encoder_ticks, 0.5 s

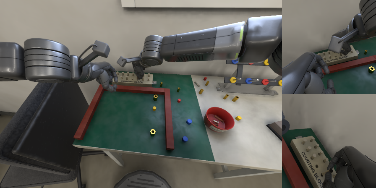R joints 123 8 -116 87 78 -44 62, 580 84 50, 7 4 -100, 88 48 8, 0, tips 18 35 106, 19 53 108, 7 46 63, -10 42 56, -22 42 51. L joints 146 56 -123 135 73 -57 103, 440 144 114, 7 -38 -92, -99 -17 0, 7, tips 18 -32 106, 18 -63 108, 6 -44 74, -10 -40 66, -22 -39 59. Torso joints 182. Base. Camera 160 12 409, 64 9 -76, 12 -99 -2
3450,2141,732,3035,2936,1551,2755,0,18,35,106,19,53,108,7,46,63,-10,42,56,-22,42,51,3714,2687,654,3590,2882,1398,3219,7,18,-32,106,18,-63,108,6,-44,74,-10,-40,66,-22,-39,59,182,0,0,2048

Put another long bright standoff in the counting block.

3454,2138,727,3043,2913,1551,2774,0,18,41,104,20,48,105,7,45,63,-10,42,56,-21,42,51,3710,2701,664,3590,2889,1390,3203,7,18,-31,107,18,-63,108,7,-44,74,-10,-40,66,-21,-39,59,180,0,0,2048
